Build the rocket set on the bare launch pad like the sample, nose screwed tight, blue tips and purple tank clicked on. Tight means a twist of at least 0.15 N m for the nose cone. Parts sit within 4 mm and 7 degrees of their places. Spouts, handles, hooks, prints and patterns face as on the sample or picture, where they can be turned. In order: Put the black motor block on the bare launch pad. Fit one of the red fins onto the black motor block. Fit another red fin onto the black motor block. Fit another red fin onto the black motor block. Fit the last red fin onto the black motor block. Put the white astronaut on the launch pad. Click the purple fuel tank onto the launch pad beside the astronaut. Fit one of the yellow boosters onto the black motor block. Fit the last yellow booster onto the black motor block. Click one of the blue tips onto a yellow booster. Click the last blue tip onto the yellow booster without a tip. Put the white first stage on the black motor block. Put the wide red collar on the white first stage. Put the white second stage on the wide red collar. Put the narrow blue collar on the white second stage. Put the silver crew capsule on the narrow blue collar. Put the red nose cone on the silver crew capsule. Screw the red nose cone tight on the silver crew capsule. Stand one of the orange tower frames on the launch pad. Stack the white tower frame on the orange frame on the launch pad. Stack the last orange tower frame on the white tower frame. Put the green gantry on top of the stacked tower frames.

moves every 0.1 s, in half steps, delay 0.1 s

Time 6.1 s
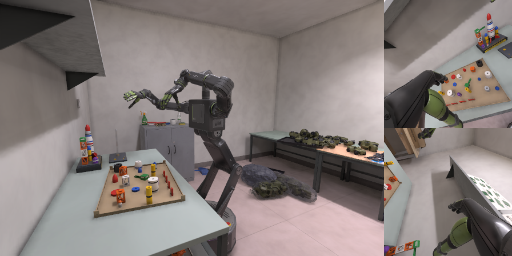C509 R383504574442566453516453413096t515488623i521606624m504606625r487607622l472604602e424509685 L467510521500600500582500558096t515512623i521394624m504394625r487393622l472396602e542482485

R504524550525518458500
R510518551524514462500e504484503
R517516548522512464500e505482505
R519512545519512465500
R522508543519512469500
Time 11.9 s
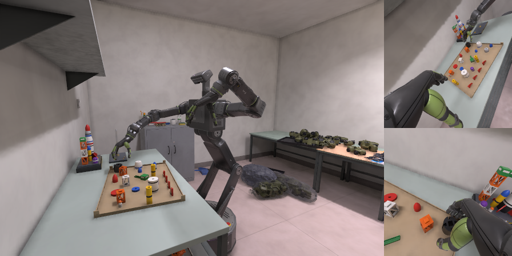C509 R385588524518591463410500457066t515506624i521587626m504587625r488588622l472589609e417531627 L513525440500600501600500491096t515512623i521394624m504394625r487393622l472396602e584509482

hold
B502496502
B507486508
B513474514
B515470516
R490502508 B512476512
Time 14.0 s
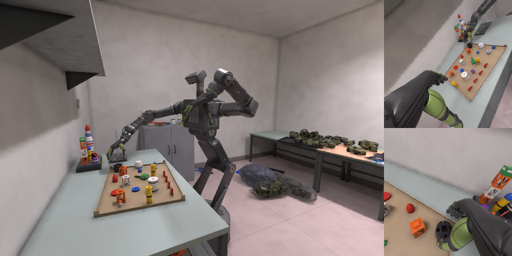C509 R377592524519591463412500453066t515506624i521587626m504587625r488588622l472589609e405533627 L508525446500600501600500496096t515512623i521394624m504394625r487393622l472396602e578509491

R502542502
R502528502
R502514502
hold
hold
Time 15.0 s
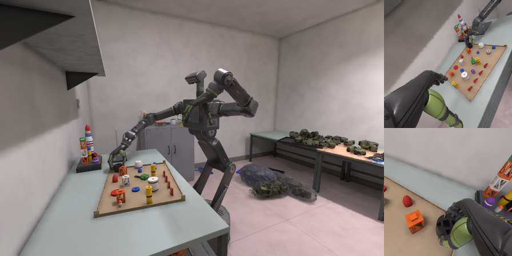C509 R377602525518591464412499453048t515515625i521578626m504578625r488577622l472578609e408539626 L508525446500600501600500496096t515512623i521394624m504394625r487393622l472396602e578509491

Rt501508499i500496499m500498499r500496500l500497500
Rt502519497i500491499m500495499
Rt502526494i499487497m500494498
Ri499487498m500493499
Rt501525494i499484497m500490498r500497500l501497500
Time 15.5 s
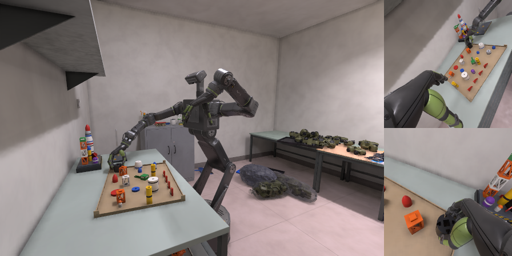C509 R376602525519591464412500453046t515518624i521578625m504578625r488574622l472576609e408539626 L508525446500600501600500496096t515512623i521394624m504394625r487393622l472396602e578509491

Ri500483497
hold
Rm501490498l500499500
R502494502
R501484504
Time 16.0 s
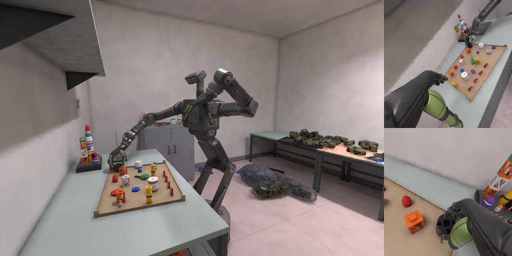C509 R377602525519591464412500453045t515518624i522578625m504578625r488571622l473573609e408539626 L508525446500600501600500496096t515512623i521394624m504394625r487393622l472396602e578509491

R498470508500498502500
R494452521e485472523
R486436538500496500500e478460538
R476428556e476456556
R471428570500494500500e479460571
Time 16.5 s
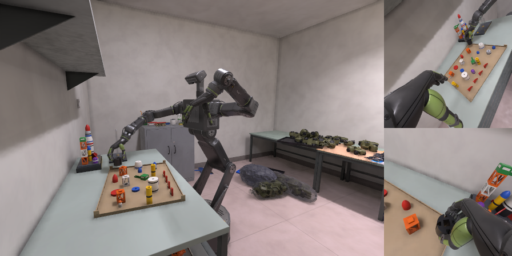C509 R373589532519591464413499452045t515518624i522578625m504578625r488571622l473573609e403530635 L508525446500600501600500496096t515512623i521394624m504394625r487393622l472396602e578509491

R468430577500492500500e483462572
R465430581498494500500e489464575
R465430581498494500500e493466572
R465432581500492498500
R465430581502492498500
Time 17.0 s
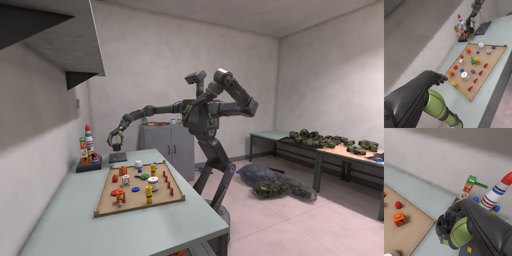C509 R365572552521591464415498447045t515518624i522578625m504578625r488571622l473573609e400522653 L508525446500600501600500496096t515512623i521394624m504394625r487393622l472396602e578509491

R466430579500494500500
R465432581500494500500
R465432581500494500500
R465430581500494500500
R465432581500492500500e513476537
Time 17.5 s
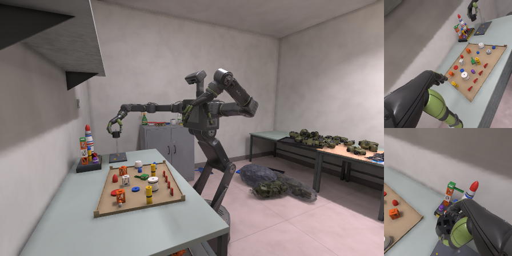C509 R355551576523591466419499441045t515518624i522578625m504578625r488571622l473573609e403515672 L508525446500600501600500496096t515512623i521394624m504394625r487393622l472396602e578509491

R465440583500492500500
R465450583500494500500
R467468579500494500500
R471486572500494500500
R479500553500496500500
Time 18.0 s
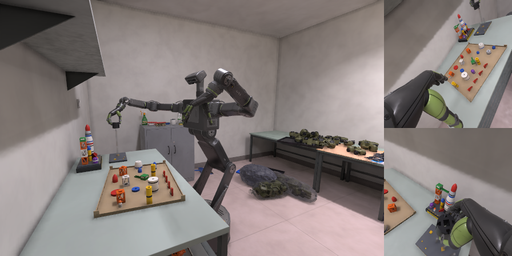C509 R346540597525591467423498436045t515518624i522578625m504578625r488571622l473573609e406513680 L508525446500600501600500496096t515512623i521394624m504394625r487393622l472396602e577509491

R487506534500498500500
R494504517502498500500
R499500506
hold
hold
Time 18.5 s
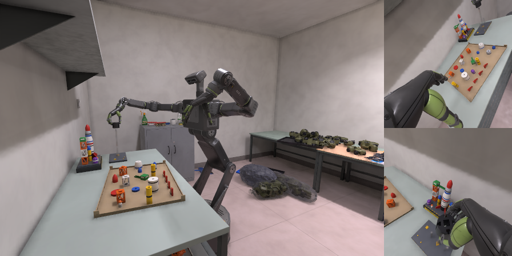C509 R344541602525591468424499435045t515518624i522578625m504578625r488571622l473573609e406513681 L508525446500600501600500496096t515512623i521394624m504394625r487393622l472396602e577509491

hold
R502502500
R502506500500502500500
R502508500
R500510502
R500510502
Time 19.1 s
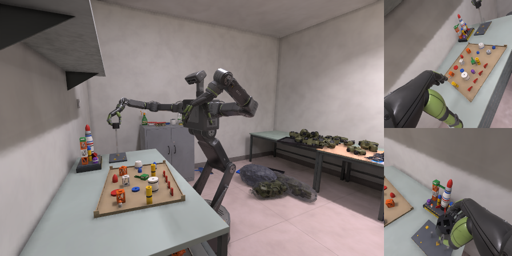C509 R344543602525591468424499436045t515518624i522578625m504578625r488571622l473573609e406514681 L508525446500600501600500496096t515512623i521394624m504394625r487393622l472396602e577509491

R502508502
hold
R502500502
hold
hold
R502508500
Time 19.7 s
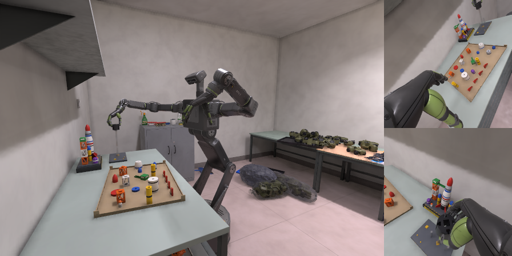C509 R344545602525591468424499436045t515518624i522578625m504578625r488571622l473573609e406514682 L508525446500600501600500496096t515512623i521394624m504394625r487393622l472396602e577509491

R502522502
R502540502
R502556502
R502566502e502514502
R502570502
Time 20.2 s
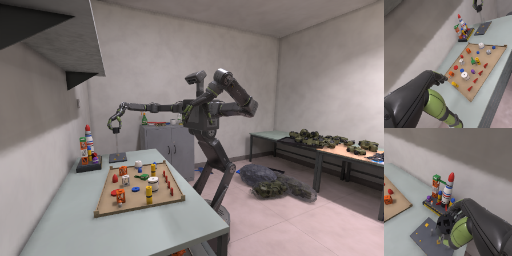C509 R344554601525591468424499436045t515518624i522578625m504578625r488571622l473573609e406518682 L508525446500600501600500496096t515512623i521394624m504394625r487393622l472396602e577509491

R502568502
R502570500
R502570500
R502570502
R502570502
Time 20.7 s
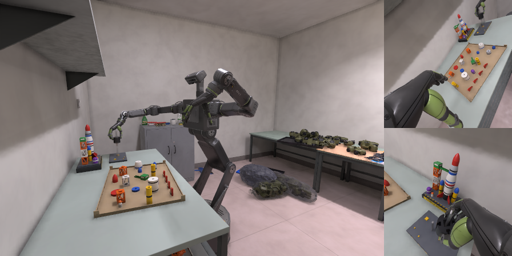C509 R344576601525591468424499436045t515518624i522578625m504578625r488571622l473573609e407525681 L508525446500600501600500496096t515512623i521394624m504394625r487393622l472396602e577509491

R502568502i498484497
R502566502t502524494
R500558500
R502544500
R502532502e498510489
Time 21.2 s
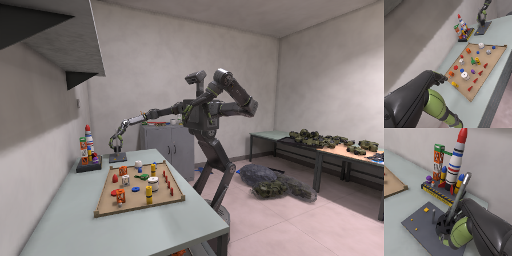C509 R343594601525592469424499436045t515518624i520578625m504578625r488571622l473573609e407533678 L508525446500600501600500496096t515512623i521394624m504394625r487393622l472396602e577509491

R502520502
R502512502
R502510502
R502508502
hold
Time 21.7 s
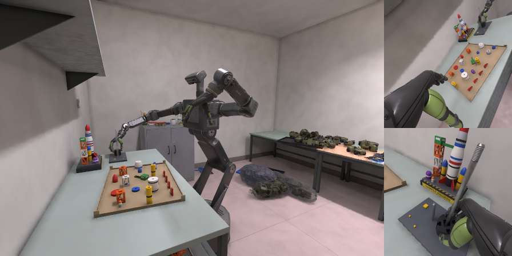C509 R343599601525592468423499436045t515518624i520578625m504578625r488571622l473573609e407534676 L508525446500600501600500496096t515512623i521394624m504394625r487393622l472396602e577509491

hold
hold
Rt501512498i500491499m501494499
Rt500499500i500499500m500499500
Rt500498500i500502500m500502500r500502500l500502500
Rt500497500i500504500m500504500r500505500l500505500
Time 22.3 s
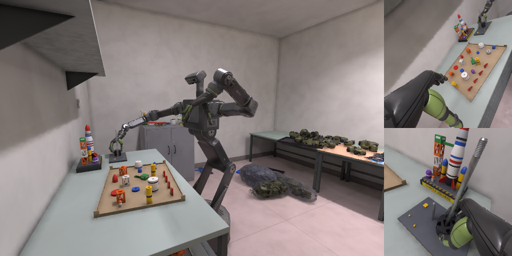C509 R343600601525592468423499436048t515516624i521579625m504578625r488571622l473573609e407535676 L508525446500600501600500496096t515512623i521394624m504394625r487393622l472396602e577509491

Rt500490500i500510500m500510500r500516500l500514500
Rt500491500l500514500
Rt500495500i500503500m500504500
Rm500499500
R502496500i500498500
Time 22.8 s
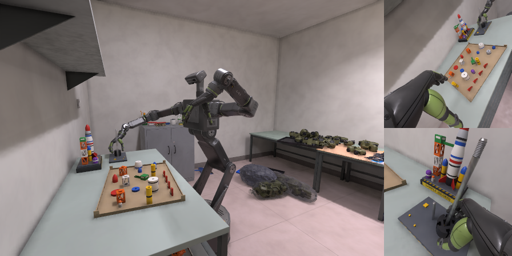C509 R343599601525592469423499436066t515507624i521588626m504588625r488587622l472589609e407535676 L508525446500600501600500496096t515512623i521394624m504394625r487393622l472396602e577509491

R502484500
R502466502
R502440502
R502418500
R504402499
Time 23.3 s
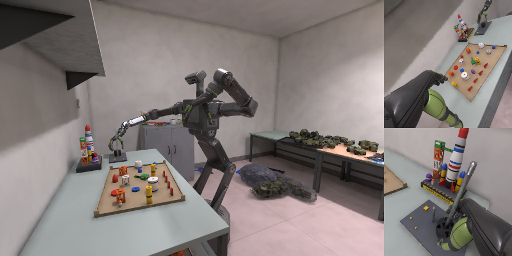C509 R344592601525592468423499436064t515507624i521587625m504586625r488587622l472589609e407531679 L508525446500600501600500496096t515512623i521394624m504394625r487393622l472396602e577509491

R504392499e501452516
R504388499
R507390497500502500500
R511398494
R519408486
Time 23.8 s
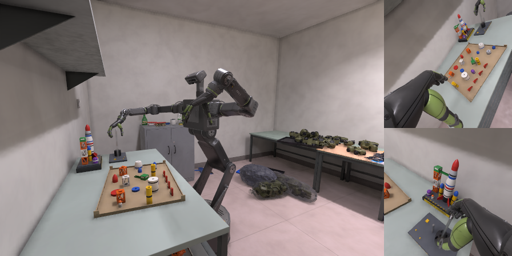C509 R345564601524592468423499436064t515507624i521587625m504586625r488587622l472589609e407520683 L508525446500600501600500496096t515512623i521394624m504394625r487393622l472396602e577509491

R536434473500502500500
R553464460500506502500
R565502450500506502500
R573530443498506500500e500500502
R573550443498508500500
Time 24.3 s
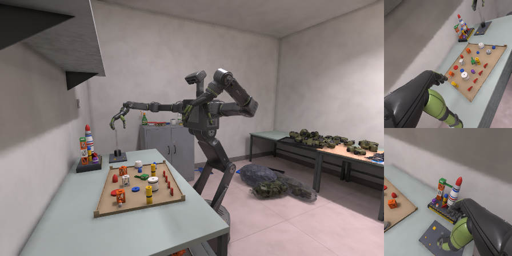C509 R356550591522592468421498439064t515507624i521587625m504586625r488587622l472589609e407515684 L508525446500600501600500496096t515512623i521394624m504394625r487393622l472396602e577509491

R570558445498508502500
R570564447500506500500
R570564445500506500500
R568564447498508502500
R568564447498508502500
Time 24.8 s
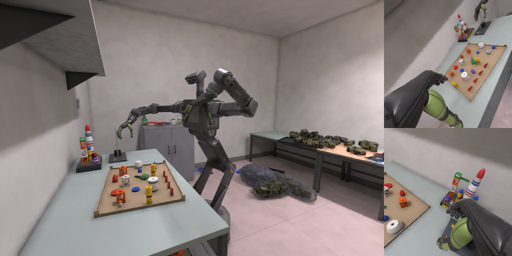C509 R375567575519592466417497445064t515507624i521587625m504586625r488587622l472589609e405519679 L508525446500600501600500496096t515512623i521394624m504394625r487393622l472396602e577509491

R568562449500508500500e487532444
R568562449500508502500
R561556451500506502500
R554550458498506500500
R539536469
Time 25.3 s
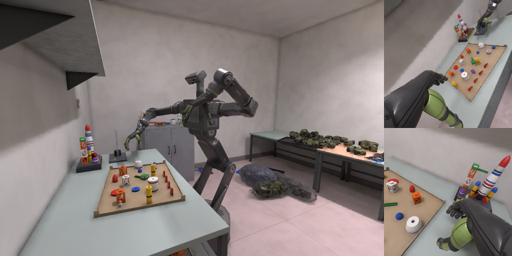C509 R393585560516592464413496450064t515507624i521587625m504586625r488587622l472589609e403530665 L508525446500600501600500496096t515512623i521394624m504394625r487393622l472396602e577509491

R526522483500502502500
R511508494500502502500
R504502501
hold
hold
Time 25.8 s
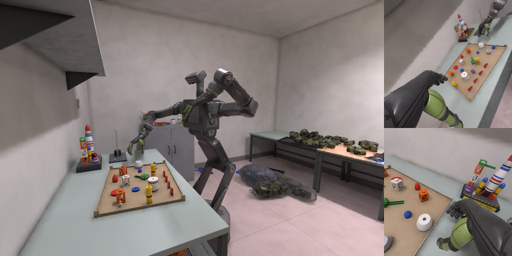C509 R399591554514592463412495453064t515507624i521587625m504586625r488587622l472589609e403536659 L508525446500600501600500496096t515512623i521394624m504394625r487393622l472396602e577509491

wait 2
Ri500501500
Rt500496501i501506501m501503500r500493499l500498500
Rt500489500i502513500m501510500r500472489l502481501
Rt501484499i502513499m502516500r502456466l505460489
Rt501486498i502512498m502516500r503465451l506455465
Rr502485459l503474454
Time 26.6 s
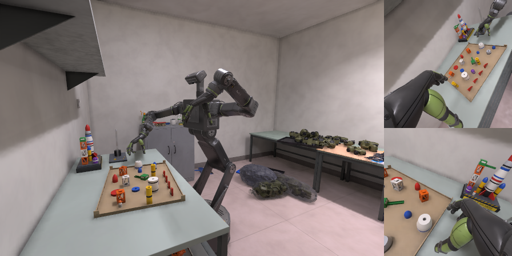C509 R399591554514592463412495453096t515491624i523603625m506602626r489542587l478546595e403536659 L508525446500600501600500496096t515512623i521394624m504394625r487393622l472396602e577509491

Rl501493467
Rl500500487
Rt500499500l501500498
Rl501500498
hold
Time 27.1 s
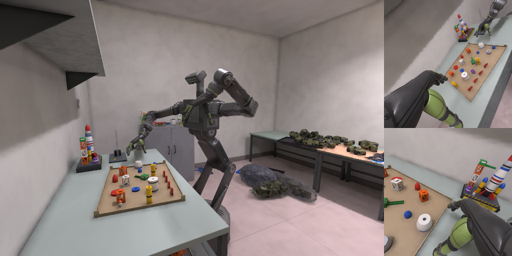C509 R399591554514592463412495453096t515487623i524606624m506606626r490540566l479538563e403536659 L508525446500600501600500496096t515512623i521394624m504394625r487393622l472396602e577509491

hold
R511496494t500507501i500490501m500493499l500501498
R526496481500502500500t500512501i500485501m500488499e498502469
R548494463500506500500t500514501i500487500m500488500l500500499e501512447
R566492448500508502500t500511500i500489500m500487500e505518427
